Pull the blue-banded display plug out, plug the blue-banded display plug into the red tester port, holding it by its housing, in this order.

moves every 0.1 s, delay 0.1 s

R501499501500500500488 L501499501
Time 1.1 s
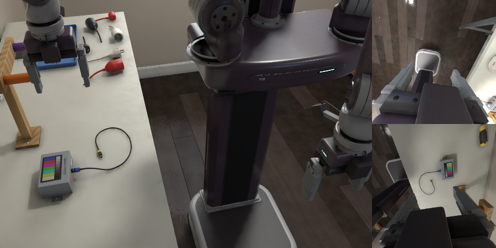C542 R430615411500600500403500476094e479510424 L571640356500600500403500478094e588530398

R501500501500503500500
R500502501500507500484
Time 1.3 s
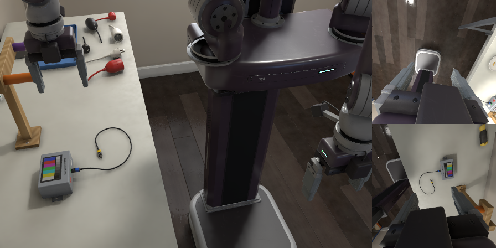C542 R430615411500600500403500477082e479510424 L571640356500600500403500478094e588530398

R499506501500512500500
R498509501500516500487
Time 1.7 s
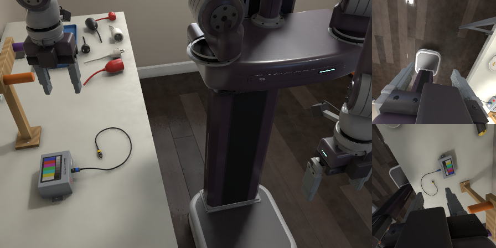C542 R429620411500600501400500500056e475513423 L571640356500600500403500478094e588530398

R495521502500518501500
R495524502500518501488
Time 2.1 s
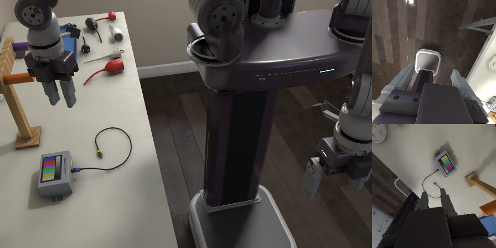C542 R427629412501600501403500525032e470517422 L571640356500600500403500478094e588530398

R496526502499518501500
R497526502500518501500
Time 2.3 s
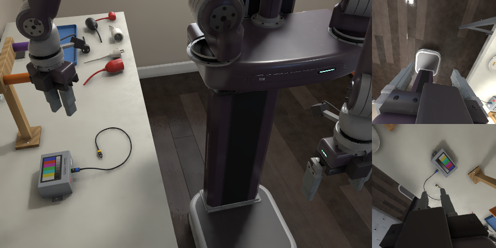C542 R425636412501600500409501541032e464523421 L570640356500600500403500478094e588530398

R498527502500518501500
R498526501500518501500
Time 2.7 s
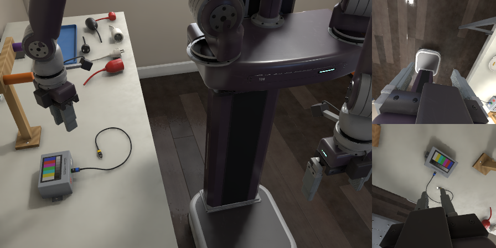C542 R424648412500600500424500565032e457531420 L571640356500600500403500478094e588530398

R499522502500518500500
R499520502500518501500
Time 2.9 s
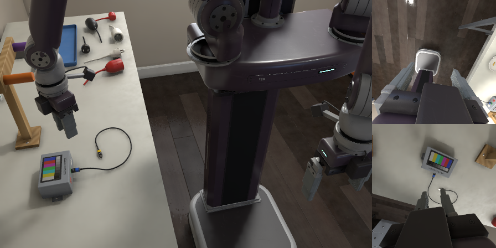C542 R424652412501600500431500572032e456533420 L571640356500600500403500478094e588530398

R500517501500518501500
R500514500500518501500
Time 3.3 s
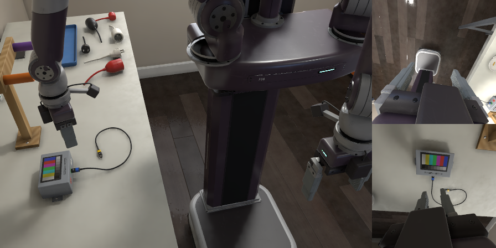C542 R423660412500600501454500589032e452540419 L571640356500600500403500478094e588530398

R501506501499516501500
R501504501500513501500
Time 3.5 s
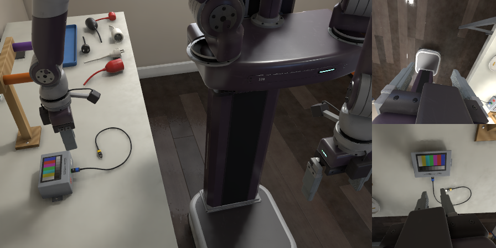C542 R423662412500600500466500594032e451542419 L571640356500600500403500478094e588530398

R501502501500508500500
R500500501500504500500
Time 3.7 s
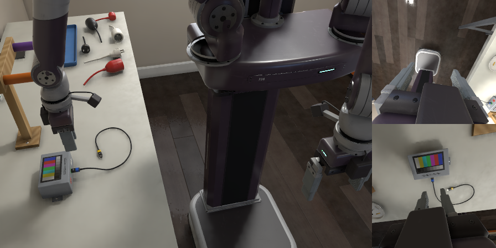C542 R423663412500600500475500597032e450543419 L571640356500600500403500478094e588530398

hold
hold
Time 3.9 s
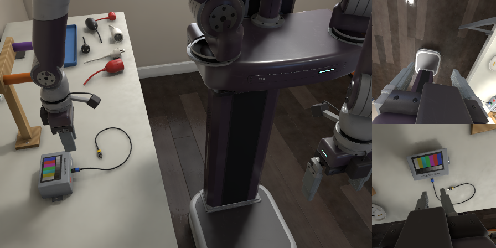C542 R423663412500600500477500597032e450543419 L571640356500600500403500478094e588530398

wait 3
R502498501
hold
hold
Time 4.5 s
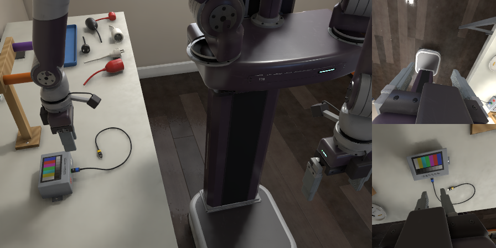C542 R423663412500600500477500597032e450542419 L571640356500600500403500478094e588530398

hold
R501504500
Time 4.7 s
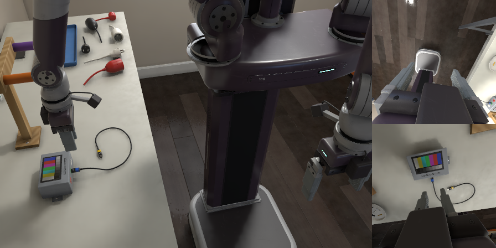C542 R423663413500600500477500597032e450542419 L571640356500600500403500478094e588530398

R501511499
R500522498
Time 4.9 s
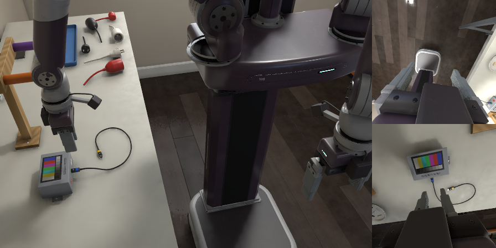C542 R423664412500600500477500597032e450543419 L571640356500600500403500478094e588530398

R500530498
R501532499
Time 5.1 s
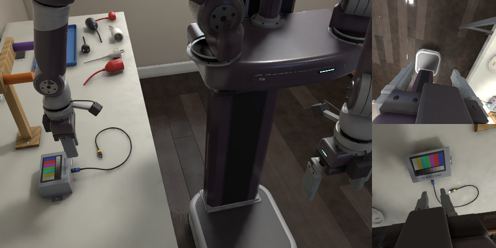C542 R423670412500600500477500597032e448547418 L571640356500600500403500478094e588530398

R501531500
R501527500
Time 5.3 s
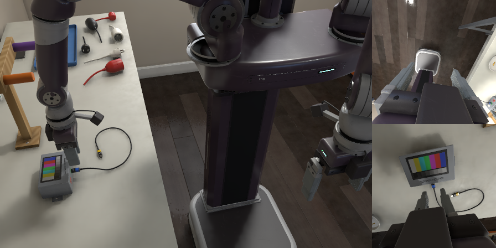C542 R423677411500600500477500597032e446554417 L570640356500600500403500478094e588530398

R502523500
R502518501
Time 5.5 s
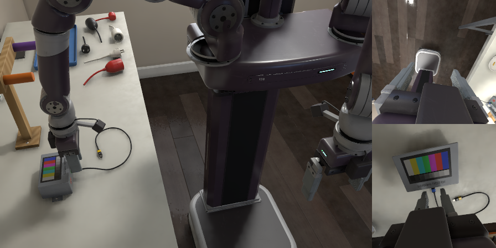C542 R423683411500600500477500597032e444560417 L570640356500600500403500478094e588530398

R501514501
R501509501
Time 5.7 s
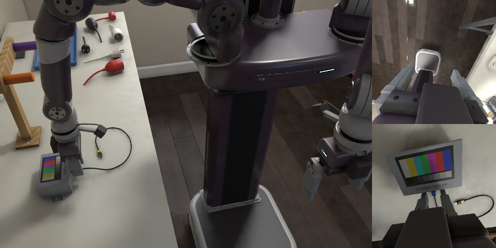C542 R423687411500600500477500597032e444564416 L571640356500600500403500478094e588530398

R500505501
R500502501
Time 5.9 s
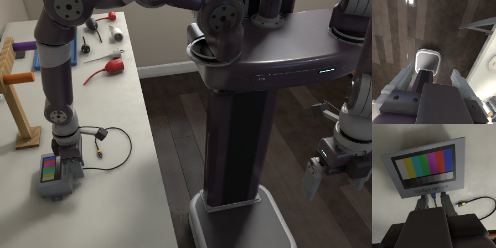C542 R423689411500600500477500597032e443566416 L571640356500600500403500478094e588530398

R501500500
hold
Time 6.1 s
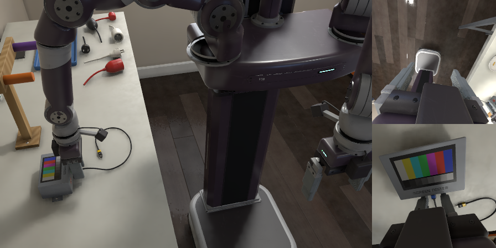C542 R423690411500600500477500597032e443567416 L571640356500600500403500478094e588530398

R501499501500500500468
R501499501
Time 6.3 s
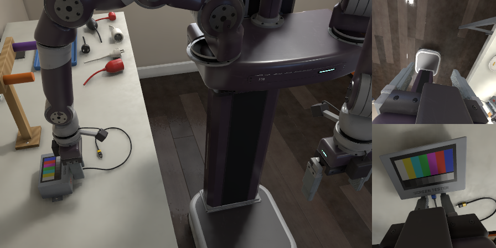C542 R423690411500600500477500597032e443567416 L571640356500600500403500478094e588530398

hold
hold
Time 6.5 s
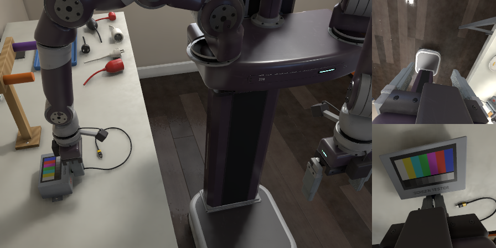C542 R423690411500600500477500597010e443567416 L571640356500600500403500478094e588530398

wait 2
R503499501
R506499502
R509499503
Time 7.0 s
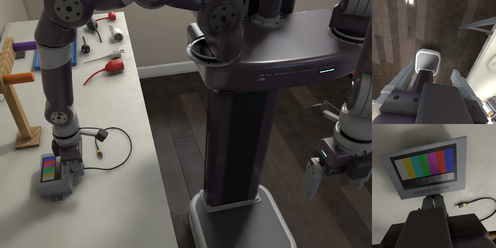C542 R423690411499600500477500597010e443566416 L570640356500600500403500478094e588530398

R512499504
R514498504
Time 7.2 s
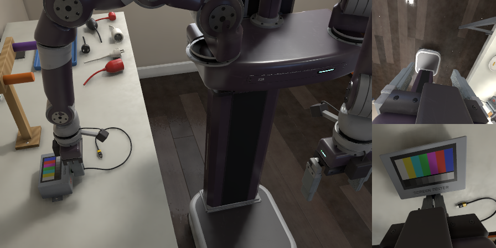C542 R423690411499600500476500597010e443566416 L570640356500600500403500478094e588530398

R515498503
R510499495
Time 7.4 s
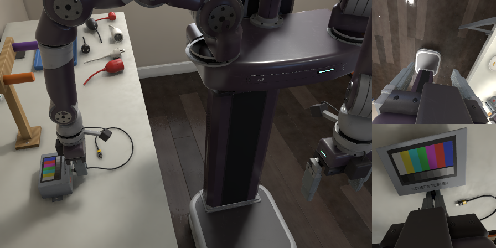C542 R426690412500600500477500597010e444566416 L570640356500600500403500478094e588530398

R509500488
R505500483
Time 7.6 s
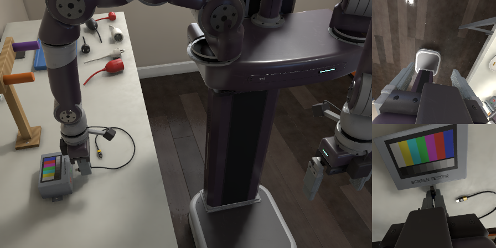C542 R428690411500600500477500597010e444565415 L571640356500600500403500478094e588530398

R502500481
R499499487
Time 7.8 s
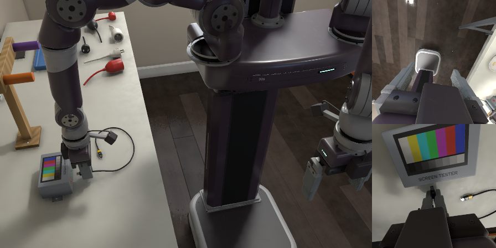C542 R429690407500600500477500597011e445565412 L570640356500600500403500478094e588530398

R496498493
R496498498
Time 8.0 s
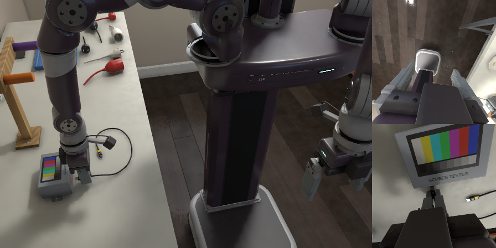C542 R429690404500600500477500597010e446566409 L570640356500600500403500478094e588530398

R497499500
hold
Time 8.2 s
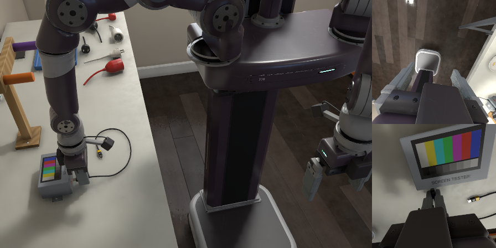C542 R428690403500600500477500597010e445566409 L571640356500600500403500478094e588530398

hold
hold
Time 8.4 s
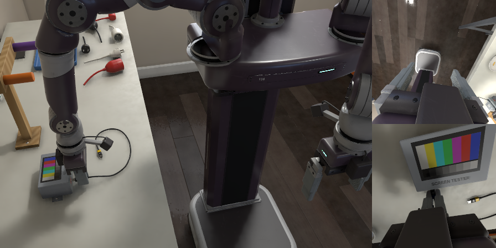C542 R427690403500600500477500597010e445566409 L571640356500600500403500478094e588530398

R499499500
R498499500
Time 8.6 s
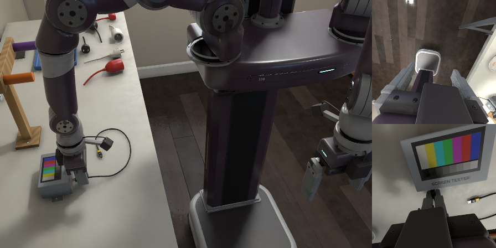C542 R427690403500600500477500597010e445566409 L571640356500600500403500478094e588530398

R498499500
R497499500
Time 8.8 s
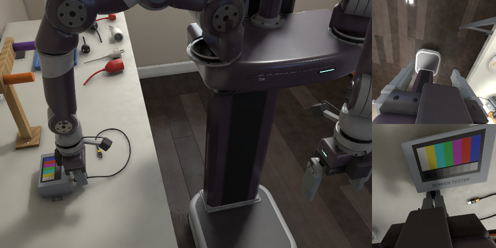C542 R427690403500600500477500597010e445566409 L571640356500600500403500478094e588530398

R496499499
R494499499
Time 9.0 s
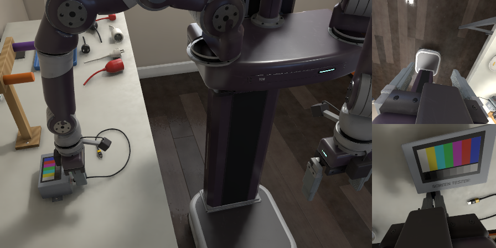C542 R426690403500600500477500597010e445567409 L571640356500600500403500478094e588530398

R491499499
R489499498
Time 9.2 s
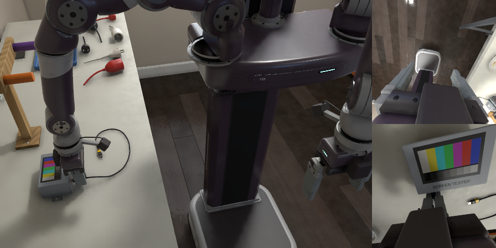C542 R426690403501600501476500597010e445567409 L571640356500600500403500478094e588530398

R487499497
R486499497
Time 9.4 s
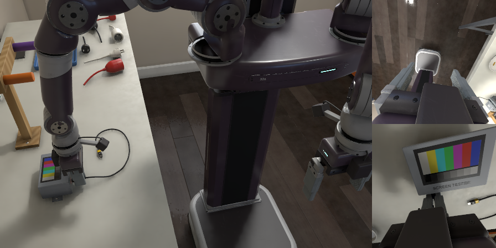C542 R425690402501600501477500597010e445567409 L571640356500600500403500478094e587530398

R488499498
hold
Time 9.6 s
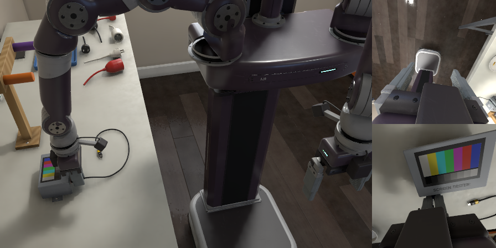C542 R425690402502600501476500597010e445568409 L571640356500600500403500478094e587530398

R492499499
R496499500
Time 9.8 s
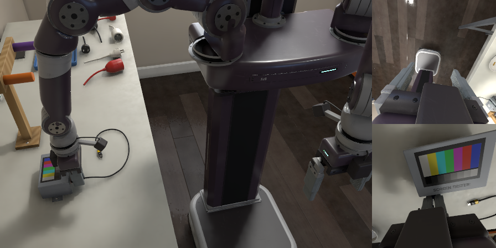C542 R425690402502600501476500597010e445568409 L571640356500600500403500478094e587530398

R500499501
R503499501
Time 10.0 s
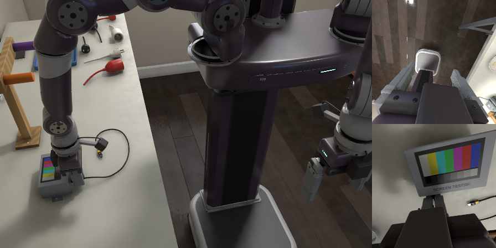C542 R425690402501600500476500597010e445567410 L571640356500600500403500478094e587530398

R504499502
hold
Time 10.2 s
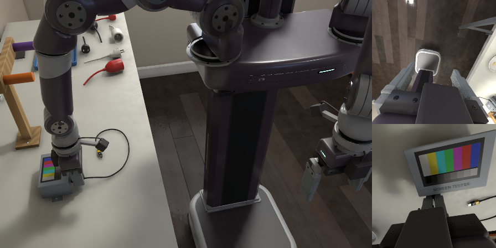C542 R425690402500600500477500597010e445567409 L570640356500600500403500478094e587530398

hold
hold
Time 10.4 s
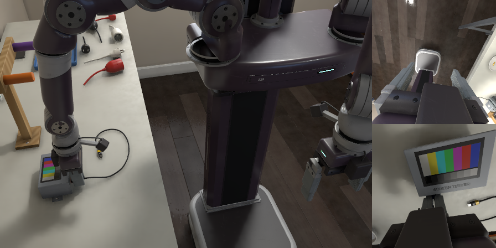C542 R425690402500600500476500597010e445567409 L570640356500600500403500478094e587530398

R504499502500500500522
hold
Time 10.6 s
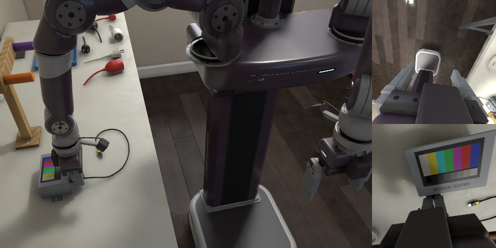C542 R425690402499600500476500597010e445567409 L570640356500600500403500478094e588530398

hold
hold
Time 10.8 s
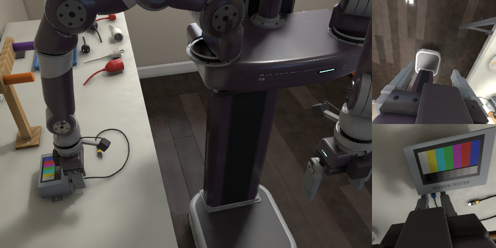C542 R426690403499600500476500597032e445567410 L571640356500600500403500478094e588530398

R500498500
R500495500
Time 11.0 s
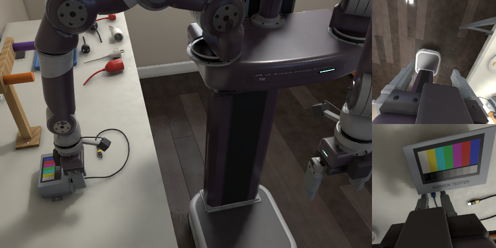C542 R426690403500600500476500597032e445567409 L571640356500600500403500478094e588530398

R501490501
R501482501
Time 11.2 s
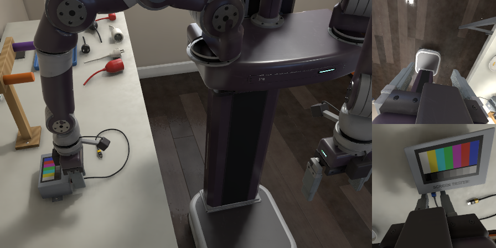C542 R426689403500600500476500597032e445566409 L570640356500600500403500478094e588530398

R500474501
R500465501
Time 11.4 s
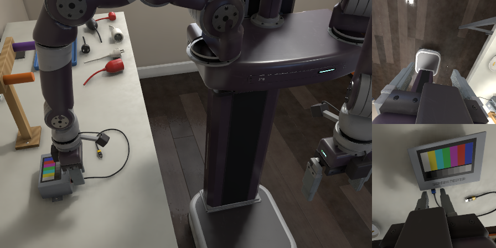C542 R426683403499600500476500597032e447560410 L571640356500600500403500478094e588530398

R500459501
R500458501
